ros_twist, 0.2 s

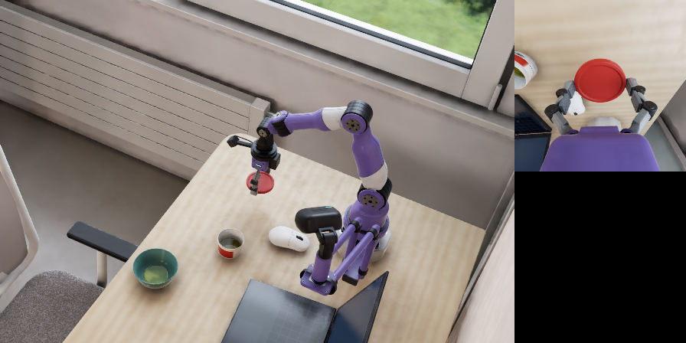R 303 17 833, 0 -1 -100, 5 -100 1, 77. Camera -193 1285 2300, 26 -64 -72, -89 -44 8

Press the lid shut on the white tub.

twist: {linear: {x: -0.007, y: 0.266, z: 0.019}, angular: {x: -0.04, y: 0.02, z: 0.79}}
gripper: {position: 0.062}
